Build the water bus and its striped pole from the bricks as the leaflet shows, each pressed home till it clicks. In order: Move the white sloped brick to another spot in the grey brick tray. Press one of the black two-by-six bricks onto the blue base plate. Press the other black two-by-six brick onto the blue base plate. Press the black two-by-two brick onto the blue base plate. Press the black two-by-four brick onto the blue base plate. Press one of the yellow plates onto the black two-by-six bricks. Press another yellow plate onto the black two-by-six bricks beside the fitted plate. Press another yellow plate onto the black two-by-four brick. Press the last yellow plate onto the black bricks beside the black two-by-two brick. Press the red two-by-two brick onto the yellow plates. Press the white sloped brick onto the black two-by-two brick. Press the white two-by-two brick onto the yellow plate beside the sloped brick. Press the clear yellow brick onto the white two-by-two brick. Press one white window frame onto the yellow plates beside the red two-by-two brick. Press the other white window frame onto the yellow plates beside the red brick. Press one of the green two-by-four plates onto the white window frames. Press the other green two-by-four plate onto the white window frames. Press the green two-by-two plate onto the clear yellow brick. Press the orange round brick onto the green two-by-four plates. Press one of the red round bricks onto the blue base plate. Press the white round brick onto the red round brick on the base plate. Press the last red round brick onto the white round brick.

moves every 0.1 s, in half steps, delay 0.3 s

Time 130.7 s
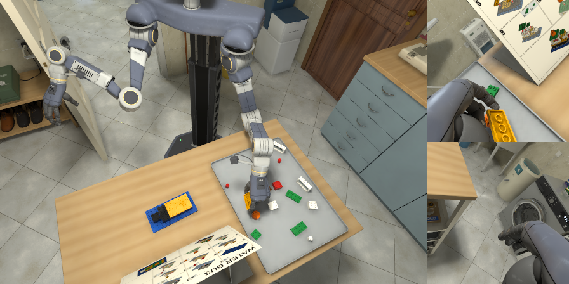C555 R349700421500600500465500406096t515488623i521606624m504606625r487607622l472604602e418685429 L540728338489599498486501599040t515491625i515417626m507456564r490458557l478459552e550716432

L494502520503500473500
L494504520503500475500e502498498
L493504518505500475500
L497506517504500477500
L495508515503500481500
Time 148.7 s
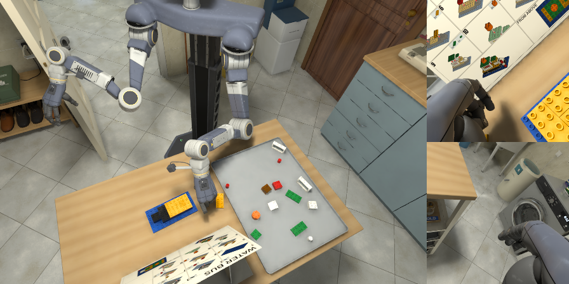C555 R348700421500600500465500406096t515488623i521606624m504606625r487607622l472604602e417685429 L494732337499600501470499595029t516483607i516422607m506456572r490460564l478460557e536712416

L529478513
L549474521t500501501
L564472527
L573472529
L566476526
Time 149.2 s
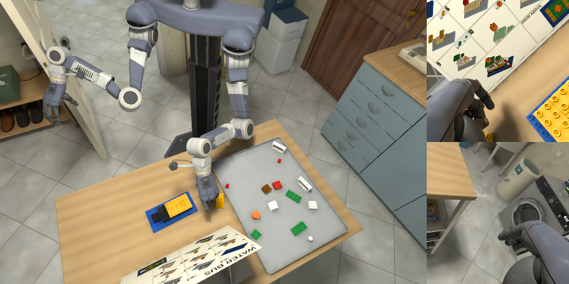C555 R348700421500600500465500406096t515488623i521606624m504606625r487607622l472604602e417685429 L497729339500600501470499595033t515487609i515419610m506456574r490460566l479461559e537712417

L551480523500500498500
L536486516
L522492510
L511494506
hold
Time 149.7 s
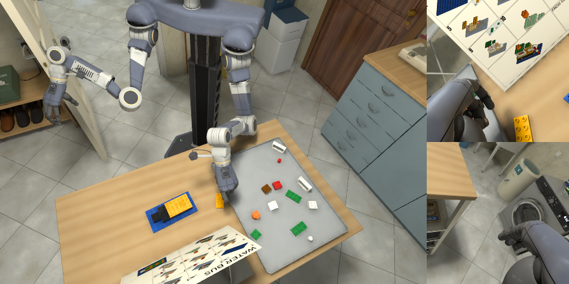C555 R349700421500600500465500406096t515488623i521606624m504606625r487607622l472604602e417685429 L514722345500600500470500595034t515487610i515419610m506456574r490460566l479461560e543715424

hold
L500500502
hold
L500502502500502500500
L498506500500506500500
L498516498500512500500
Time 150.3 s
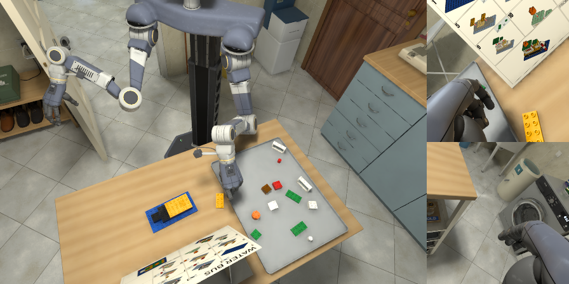C555 R349700421500600500465500406096t515488623i521606624m504606625r487607622l472604602e417685429 L517721346500600500470500595034t515487610i515419610m506456574r490460566l479461560e543716425

L496528499498516500500
L494536499498522502500e505510528
L491544498500528502500
L491552496500528500500
L489560496500524500500
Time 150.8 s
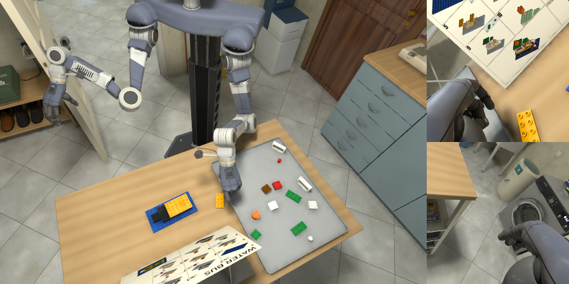C555 R349700421500600500465500406096t515488623i521606624m504606625r487607622l472604602e417685429 L516726346500600500480500598034t515487610i515419610m506456574r490460566l479461560e543717428

L491556496500518500500
L493546497498512500500
L496532501498506500500
L500520502
L502508502
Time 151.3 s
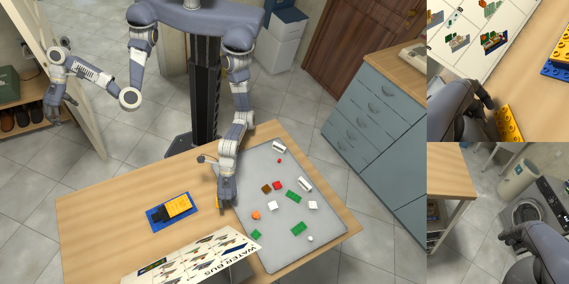C555 R349700421500600500465500406096t515488623i521606624m504606625r487607622l472604602e417685429 L514741344500600501501499600034t515487610i515419610m506456574r490460566l479461560e543720436

Li500500501
hold
Lt499499499
Lt499499500i500502498
Lt500495500i501505500m500500499
Lt500489499i501511498m500500497r500500497l500500498
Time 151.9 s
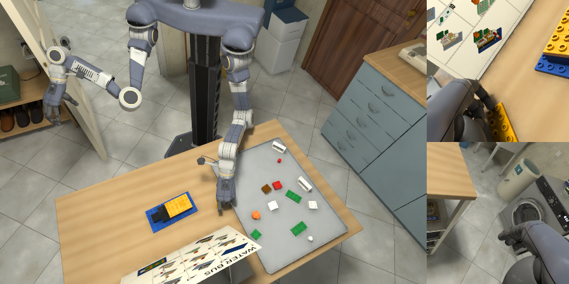C555 R348700421500600500465500406096t515488623i521606624m504606625r487607622l472604602e417685429 L513744344499600499503501600034t516488610i515420610m506456574r490460566l479461560e542721438

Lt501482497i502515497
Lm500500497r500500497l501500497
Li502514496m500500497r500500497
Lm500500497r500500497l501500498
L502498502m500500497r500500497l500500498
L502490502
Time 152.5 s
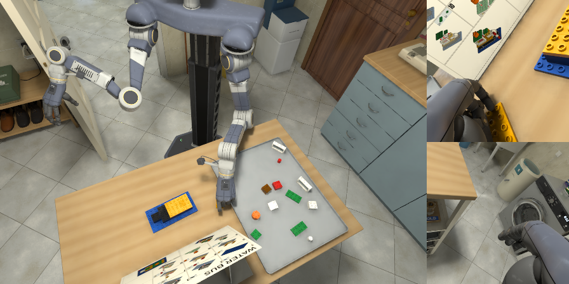C555 R348700421500600500465500406096t515488623i521606624m504606625r487607622l472604602e417685429 L513744344499600500503500600033t515487610i516422609m506456571r490460563l479460557e542721438

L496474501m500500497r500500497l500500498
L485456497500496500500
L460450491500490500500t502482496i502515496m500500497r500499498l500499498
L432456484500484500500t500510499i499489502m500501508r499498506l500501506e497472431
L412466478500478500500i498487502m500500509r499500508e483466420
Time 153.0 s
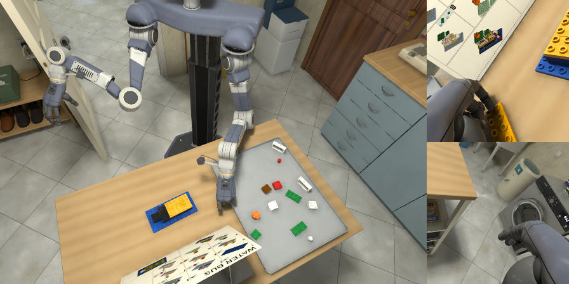C555 R349700420500600500465500406096t515488623i521606624m504606625r487607622l472604602e417685429 L513742344499600500503500600032t515487610i516422609m506456567r491460559l479460554e542720437

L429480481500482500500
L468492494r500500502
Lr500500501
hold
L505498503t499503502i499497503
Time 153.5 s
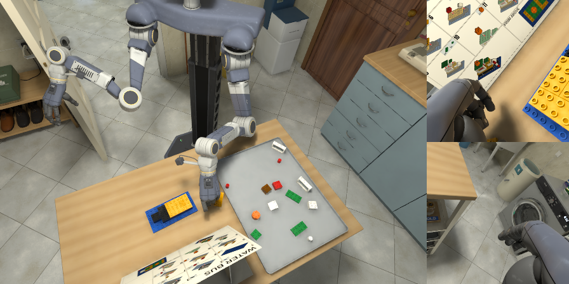C555 R348700421500600500465500406096t515488623i521606624m504606625r487607622l472604602e418685429 L496732339500600500488500599027t516482607i516423607m506457573r490460565l479461559e539714420

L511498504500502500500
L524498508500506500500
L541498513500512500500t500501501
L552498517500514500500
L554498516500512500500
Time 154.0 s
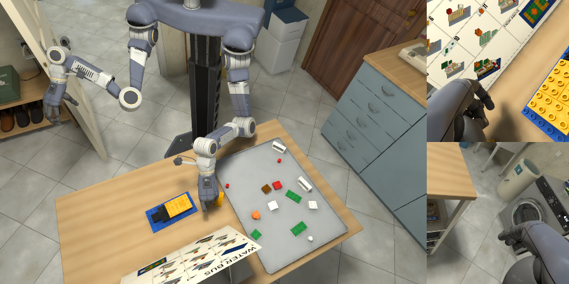C555 R349700421500600500465500406096t515488623i521606624m504606625r487607622l472604602e417685429 L497731339500600500489500599032t515486608i515420610m506456574r490460566l479461560e540714420

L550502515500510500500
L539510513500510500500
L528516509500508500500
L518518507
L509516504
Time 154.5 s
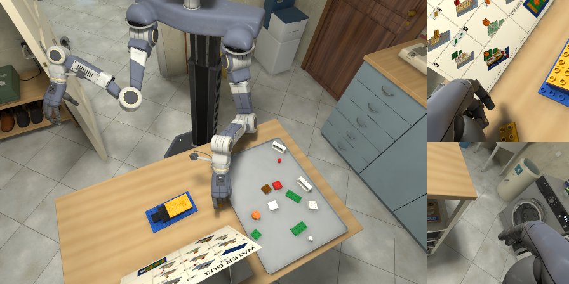C555 R349700421500600500465500406096t515488623i521606624m504606625r487607622l472604602e417685429 L509732343499600500499500600033t515487609i515419610m506456574r490460566l479461560e544717429

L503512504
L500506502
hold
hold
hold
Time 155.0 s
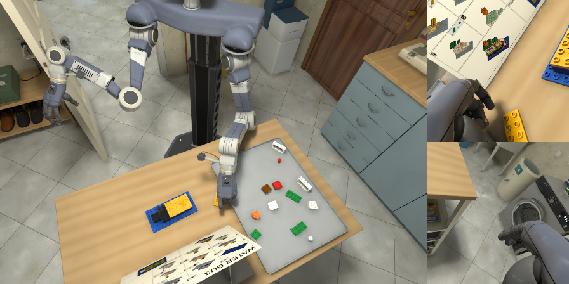C555 R349700421500600500465500406096t515488623i521606624m504606625r487607622l472604602e417685429 L514736344499600500503500600033t515487609i515419610m506456574r490460566l479461560e544719434

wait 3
L500500502500504500500
L498504502500508500500
L499508504500512500500
L497512507500516500500
L497516507498516502500
L498520509498514502500
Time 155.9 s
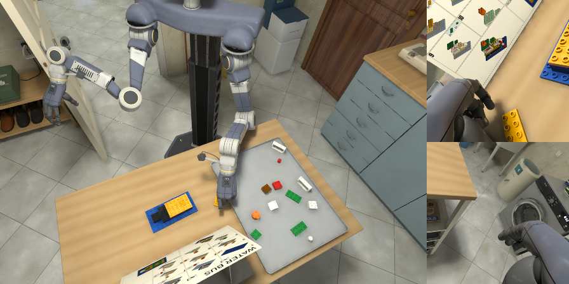C555 R349700421500600500465500406096t515488623i521606624m504606625r487607622l472604602e418685429 L514737344500600500506500600033t515487609i515419610m506456574r490460566l479461560e544719435

L497522507500510500500
L499522504500506500500
L498516502
L501512504
L503512504
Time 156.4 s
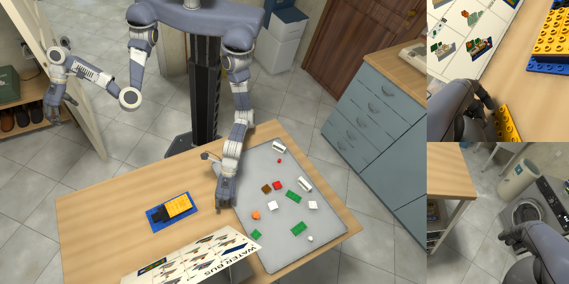C555 R349700421500600500465500406096t515488623i521606624m504606625r487607622l472604602e418685429 L513742345499600500519500598034t515487609i515419610m506456574r490460566l479461560e543721438

hold
hold
Lt500498500i501502500
L503510504498500500500t500493499i501507499m500500498r500500498l500499499
Lt500488498i501512497m500500497r500500497l501500497
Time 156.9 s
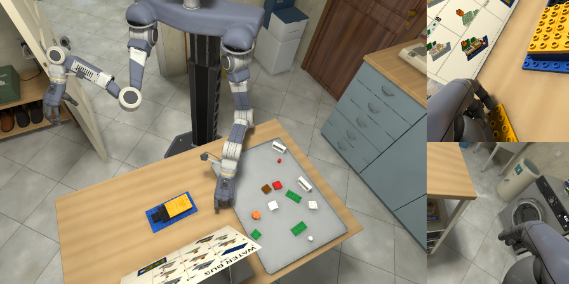C555 R348700421500600500465500406096t515488623i521606624m504606625r487607622l472604602e418685429 L512743345499600501520499598033t516486609i515419610m506456574r490460566l479461560e543721438

Lt501485497i502513496m500500497r500500497l501500497
Lt500488497i502510496m500500497r500500497l501499497
Lm500500497r500500497l501499497
Lm500500497r500500497
Li501510497m500500497r500500497l500500498
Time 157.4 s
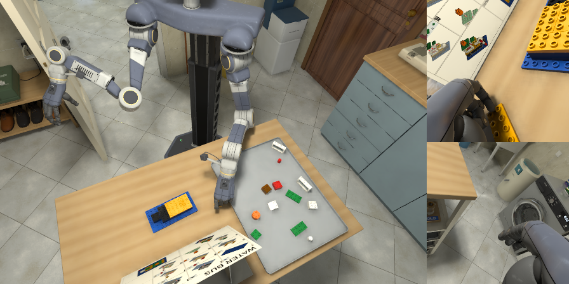C555 R348700421500600500465500406096t515488623i521606624m504606625r487607622l472604602e418685429 L512743346500600501520499598029t517484609i516423610m506456571r490460563l479461557e543721438

L502504502
L502496502m500500497r500499497l500500498e506498501
L498482500498498500500
L489462498498496500500m500500497l500499498
L466452492498490500500
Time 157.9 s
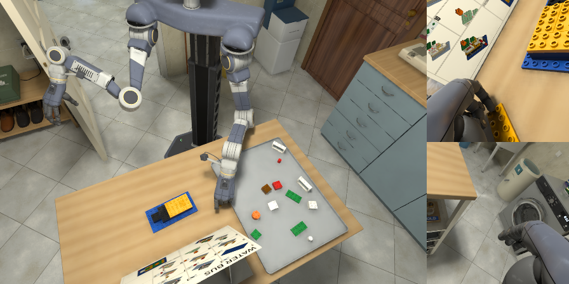C555 R348700421500600500465500406096t515488623i521606624m504606625r487607622l472604602e418685429 L512743346500600501520499598029t517484609i516423609m506456567r490460559l479460554e543721438

L440454483498480500500m500499498r500499499l500499499
L416462477498472500500
L403472471500466500500
L399478470500464500500r499498499l500499500
L397480471498462502500
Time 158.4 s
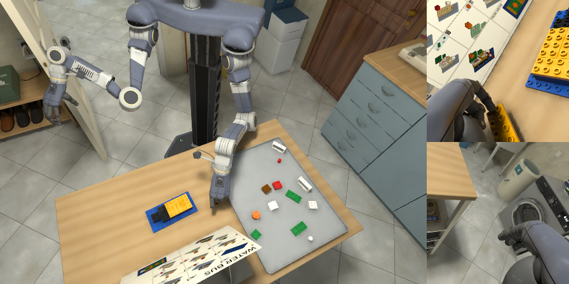C555 R349700421500600500465500406096t515488623i521606624m504606625r487607622l472604602e418685429 L505735343499600500511500599029t516484609i516423610m507456563r490459557l478459551e544718430

L399482470498462502500e426448422
L401482472500464500500
L410486474500468500500
L421494478498474500500
L440508485498480500500
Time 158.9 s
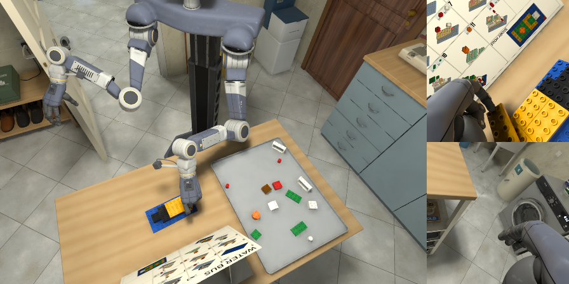C555 R349700421500600500465500406096t515488623i521606624m504606625r487607622l472604602e418685429 L477729335499600500477500597030t516484609i516423610m506455563r490457556l478458551e528706408

L464522491500488502500
L483524495500494502500
L496520501
L500512502
hold
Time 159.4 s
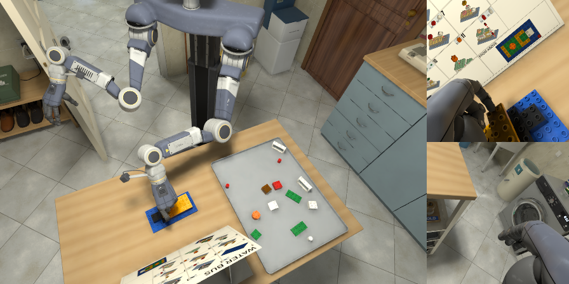C555 R348700421500600500465500406096t515488623i521606624m504606625r487607622l472604602e417685429 L458730329499600500456500590030t516484609i516423610m506455563r490457556l478458551e509695400

hold
L502498502
hold
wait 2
L502498502
hold
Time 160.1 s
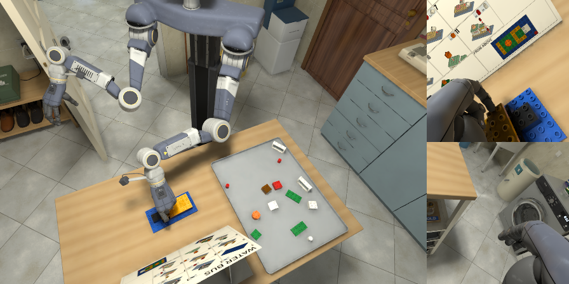C555 R348700421500600500465500406096t515488623i521606624m504606625r487607622l472604602e417685429 L457733329499600500455499589030t516484609i516423610m506455563r490457556l478458551e508695400

hold
L502498502
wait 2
L502508500498500500500
L504516497
L502514498
L502510500
L503516504
L503524506502500500500
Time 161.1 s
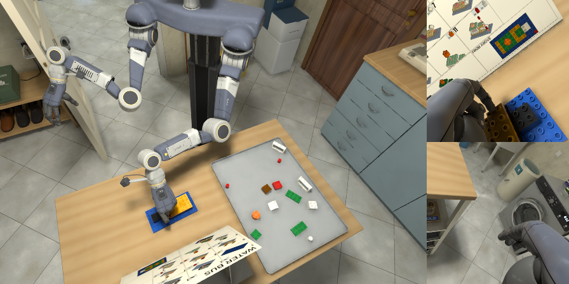C555 R348700421500600500465500406096t515488623i521606624m504606625r487607622l472604602e417685429 L458735328499600499455500589030t516484609i516423610m506455563r490457556l478458551e508696401

L503530506508500499500
L505538505510500498500
L505538505502500498500t499491499i501510498
L505530507494500499500t500491499i501509499
L505512503t500494500i501506500
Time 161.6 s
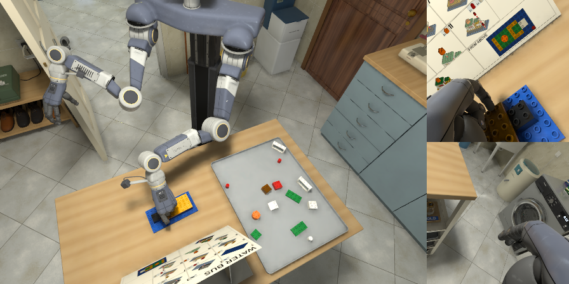C555 R348699421500600500465500406096t515488623i521606624m504606625r487607622l472604602e417685429 L457737328499600501455499589030t516483607i516422608m506455563r490457556l478458551e507696401

L504498499504500499500t500496501i501505500
L502494500t499498501i500503500
Lt499498500i500501500m500500502r500501501l501501501
Lt500496499i500504499r500501502l501501502
Lt500492499i501507499l501501501
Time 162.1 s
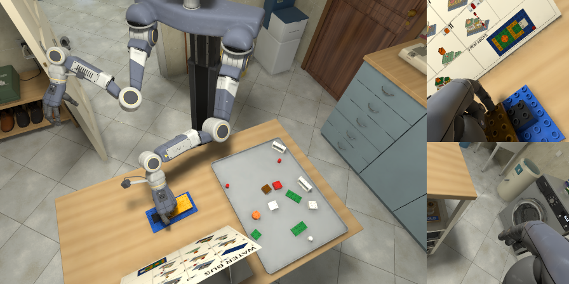C555 R348700420500600501465501406096t515488623i521606624m504606625r487607622l472604602e418685429 L457738328499600499455500589030t516484608i516422609m506455563r490457556l478458551e508697402

Lt501491498i501509498r500499500
Lm500500499r500499499l500499499
L502496502t500496499i500505499r500500499
L502492502t500501500i500500499m500500501r500501500l500500501
L502490502t500502502i500499502m500500501l500501501
L502488502t499503505i499497505
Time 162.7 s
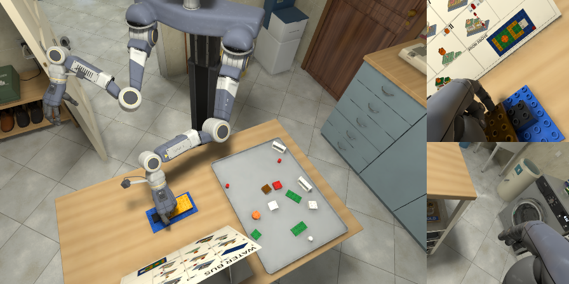C555 R348700421500600500465500406096t515488623i521606624m504606625r487607622l472604602e417685429 L457737328499600499455500590029t516483608i516422609m506455564r490457557l478459552e508696401

L502490502i499496506m500501502r500500502l500500501
L500490502t500503503m500501505r500500504l500500503
L500490502t500503502i500498501m500501507r500501503l501502505
Lm500500506r500500502
Lm500500504r500500502l500500502
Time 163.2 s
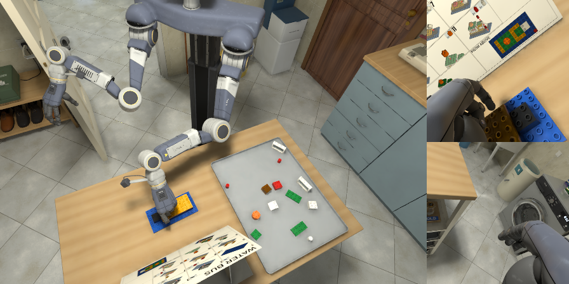C555 R348700421500600500465500406096t515488623i521606624m504606625r487607622l472604602e417685429 L458735328499600499455500589034t515486612i515419614m506455565r490458558l478459553e508696401

L503500504r500500502l500500502
Lm500500501r500500502
L502494502t501493492i502508493m500500501r500501504l501501502
L505486503t501489492i502511493e505492493
L520482506t501490493i501510494
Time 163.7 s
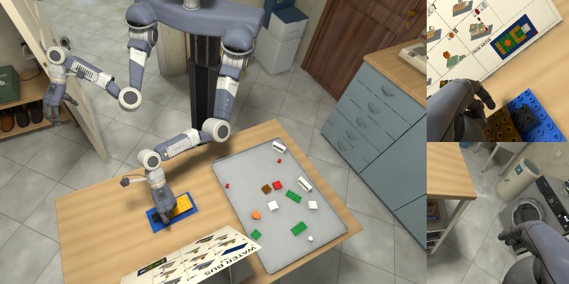C555 R348700421500600500465500406096t515488623i521606624m504606625r487607622l472604602e417685429 L457734328499600499455500590037t515489614i515417615m506456573r490459562l478460558e508696401

L545484514500502500500t501492498i501508498
L571490521t501492500
L590496526500504500500t501494500i501505500
L601502530t500500499i501505498m500500499r500500499l500500499
L604502531500504500500t500503499i500502500m499500500r500501500l500499500
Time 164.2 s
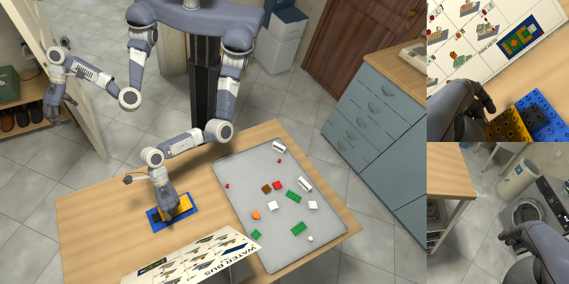C555 R348700421500600500465500406096t515488623i521606624m504606625r487607622l472604602e417685429 L462731329499600499456500590020t516478606i517429608m506456574r490460566l479461560e512697401

L601502530t500499500r500500501e566536547
L601502530502504498500t500497499i500504499r500499500
L601504530502504498500t501488496i502512495m501500497r500500497l501500498
L601504530500504500500t500498500i500502500m501500500r500500499l500501500
L603502529500504500500t500502501i499495502m500500501r500500501
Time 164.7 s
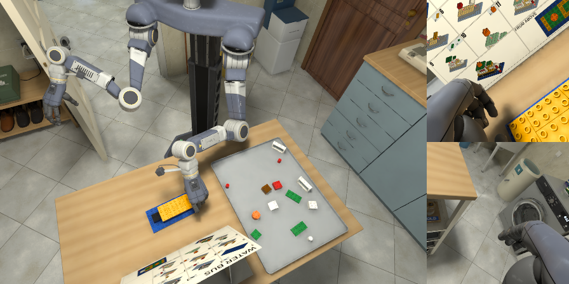C555 R349700421500600500465500406096t515488623i521606624m504606625r487607622l472604602e417685429 L489731336499600499459501591014t517475606i518435607m506456574r490460566l478461559e532710412

L604500531500504498500l500500501
L602502532t500503501r500500501
L601502530502504498500e516516554
L601502530e513512548
L601502530500504500500
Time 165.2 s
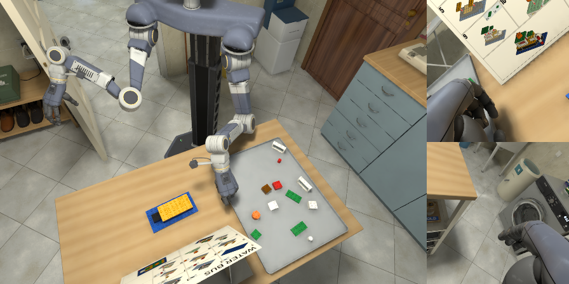C555 R349700421500600500465500406096t515488623i521606624m504606625r487607622l472604602e417685429 L517732344499600499463501593010t517471606i518435607m506457574r490460566l478461559e542718430

L601502530500504500500
L602502532500504498500
L602502532500504498500
L599502530
L591506528500502500500
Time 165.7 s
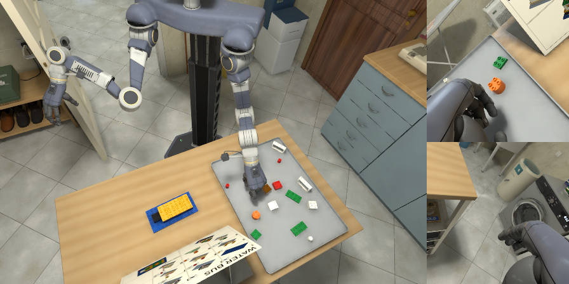C555 R349700421500600500465500406096t515488623i521606624m504606625r487607622l472604602e417685429 L545733352500600499466501594011t517472606i517434608m506457574r490460566l479461559e544722444

L580510524500504498500
L563518519
L541526515
L522528508
L507522505
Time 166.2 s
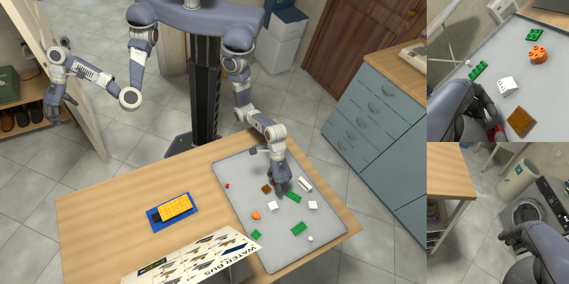C555 R349700421500600500465500406096t515488623i521606624m504606625r487607622l472604602e417685429 L571735359500600499469501595011t517472606i517434608m506457574r490460566l479461559e544722449

L500512502500500500500
hold
Lt500501502
Lt500501503
hold
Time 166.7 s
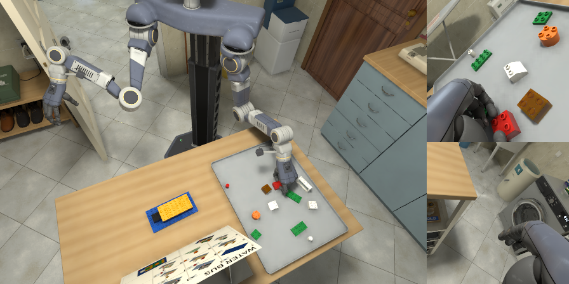C555 R348700421500600500465500406096t515488623i521606624m504606625r487607622l472604602e418685429 L577740361501600499470502595010t517471605i517434608m506457574r490460566l479461559e543723451

Lt500497502i500505500
Lt500496501
hold
Li500500499
hold
Lt501498502
hold
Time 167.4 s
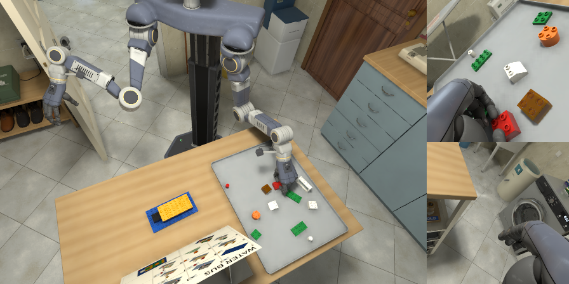C555 R348700421500600500465500406096t515488623i521606624m504606625r487607622l472604602e418685429 L577740361501600499470502595006t517468605i518437608m506457574r490460566l479461559e543723451

Lt501498502
hold
Lt500498501
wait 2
Lt500502501i500501500
Lt501499500i501504499m500500498r500500498l500500498
Lm500500497r500500497
Lt501499500m500500497r500500497l501500497
L498502502m500500497r500500497
L499494504m500500497l501499498e511498502
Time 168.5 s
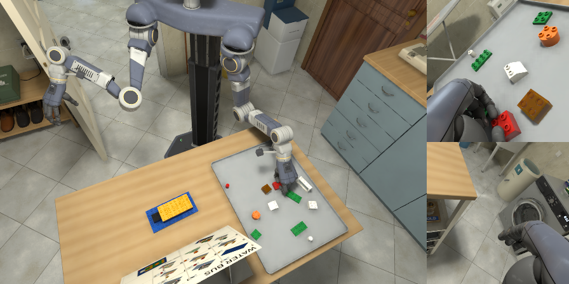C555 R348700421500600500465500406096t515488623i521606624m504606625r487607622l472604602e418685429 L577740361501600498470502595002t517464604i518437607m506457573r490460565l478461558e543723451

L494480503500502500500r500499498l500499498
L486462501500506500500t500498500i500502499
L464456493500512500500i500503500m500499498r500499498l500500498
L455468490500516500500t500498502i500503502m500500506r500501505l500501505
L473486495i500503502
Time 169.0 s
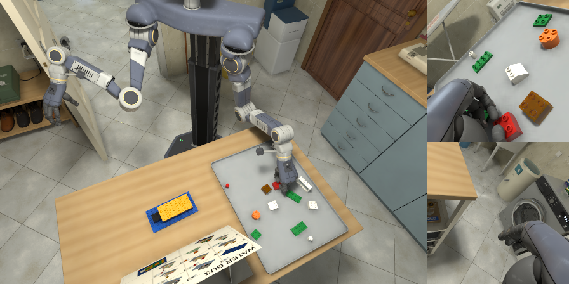C555 R349700421500600500465500406096t515488623i521606624m504606625r487607622l472604602e417685429 L576737361501600499471501596000t518464604i519440606m506457568r490459561l479460555e545723451

Lt499499501i500504501
L500498502t499497500i500505500
L503498504t499508500i499493500
L509500506500498500500t500511501i499489499
L516502507500494500500
